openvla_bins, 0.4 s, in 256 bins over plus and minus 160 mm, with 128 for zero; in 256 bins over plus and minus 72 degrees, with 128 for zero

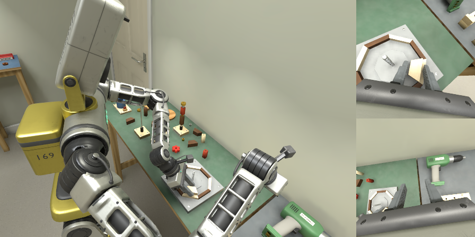R 270 194 640, 41 42 81, 66 47 -58, 46. L 53 289 857, 58 71 40, -16 58 -80, 37. Base. Camera 780, 7 -81 -59

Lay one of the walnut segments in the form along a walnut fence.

128 128 128 128 128 128 107 107 87 109 129 119 127 106 128 128 128
